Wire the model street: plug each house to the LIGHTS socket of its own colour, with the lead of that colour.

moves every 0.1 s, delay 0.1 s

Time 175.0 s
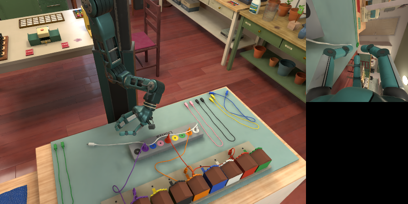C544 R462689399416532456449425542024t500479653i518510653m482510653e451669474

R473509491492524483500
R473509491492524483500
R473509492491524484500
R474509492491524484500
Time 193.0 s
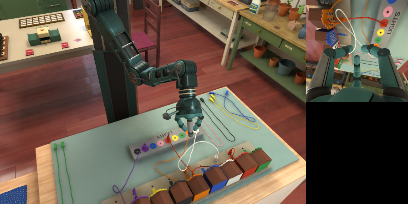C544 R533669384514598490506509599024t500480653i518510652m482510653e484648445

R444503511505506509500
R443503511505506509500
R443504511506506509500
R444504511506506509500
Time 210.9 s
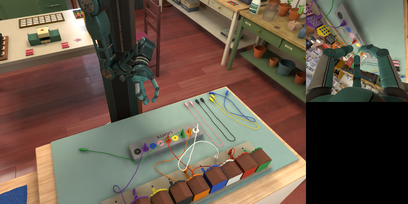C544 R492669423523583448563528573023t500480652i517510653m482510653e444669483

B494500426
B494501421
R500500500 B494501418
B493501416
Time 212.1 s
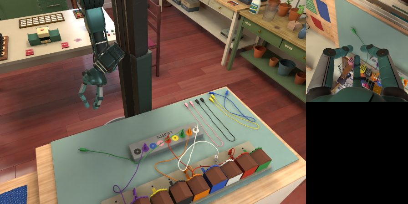C544 R431669417484583446595528515023t500480652i517510653m482510653e433669494

B495501442
B496500450
B497500457
B498500466
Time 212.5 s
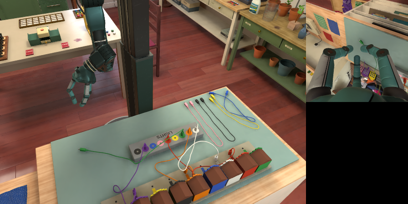C544 R417669421476583449596528499023t500480652i517510653m482510653e432669497

R500500499 B498500474
B499500483
R501500500 B499500492
R501500500 B494500498
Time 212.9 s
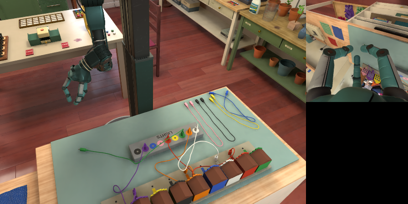C544 R412669424472583451596528493023t500480652i517510653m482510653e431669499

B484500500
B470500501
B457500502
B447500503
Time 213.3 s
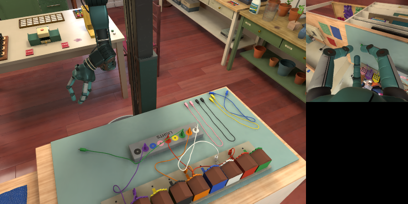C544 R418669427472583451596527492023t500480652i517510653m482510653e437669502

B440500503
B436500502
B436500502
B439500501
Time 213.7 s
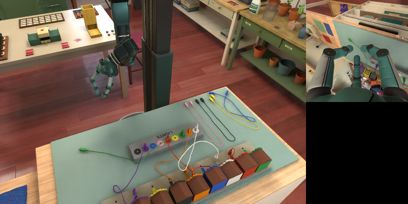C544 R443669437472583451596528493023t500480652i517510653m482510653e459669511

B444500501
B452500501
B464500501
B477500500
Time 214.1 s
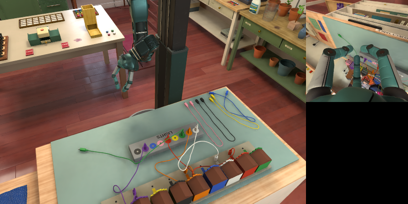C544 R465669446472582451596528493023t500480652i517510653m482510653e481669521

B490500500
B498500502
B502500508
B502500515
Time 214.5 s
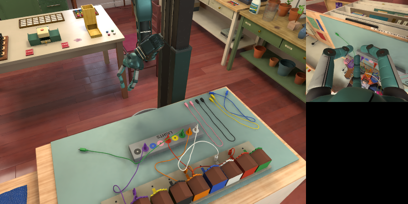C544 R468669447472583451596528494023t500480652i517510653m482510653e487669523

B501500523
B501500530
B502500537
R500500499 B503500544
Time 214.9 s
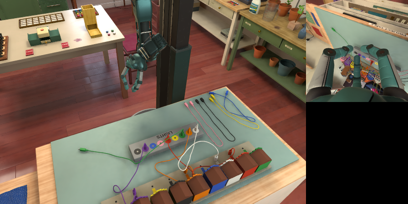C544 R475669445476583449596528501023t500480652i517510653m482510653e487669522

B503500549
B503500555
B503500561
R502500501500499500500 B503500566
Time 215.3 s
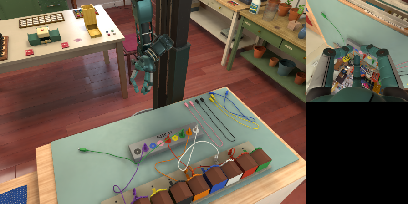C544 R488669441484583446595528515023t500480652i517510653m482510653e489669519

B503500570
B504500574
B504500577
B504500581
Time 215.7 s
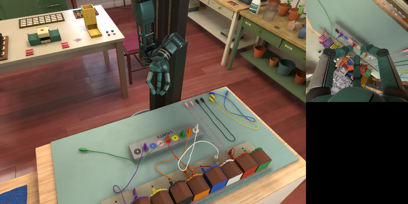C544 R507669439496583444589528535023t500480652i517510653m482510653e492669516

B504500583
B505500586
B505500587
B504500587
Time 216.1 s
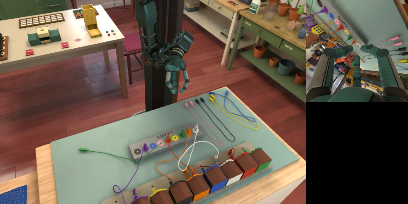C544 R530669442510583445578528556023t500480652i517510653m482510653e496669513

B504500588
B505500588
B505500586
B505500585
